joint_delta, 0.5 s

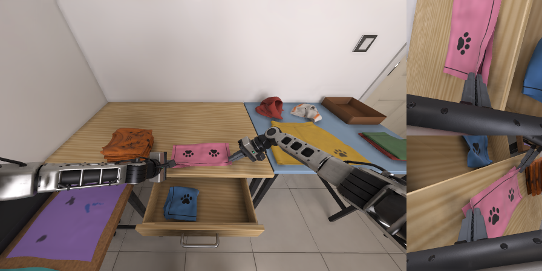R joints 51 31 -62 55 110 -68 -172, 522 -134 822, -2 74 -67, 10 67 74, 2. L joints 64 48 -105 104 8 -36 6, 500 145 822, 67 -31 -68, -71 0 -70, 2. Torso joints 449. Base. Head 0 42. Camera 124 0 1329, 74 0 -67, 0 -100 0

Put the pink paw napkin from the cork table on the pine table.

R502500501499500497502517 L497506502515495490502515 B500500500 E500500
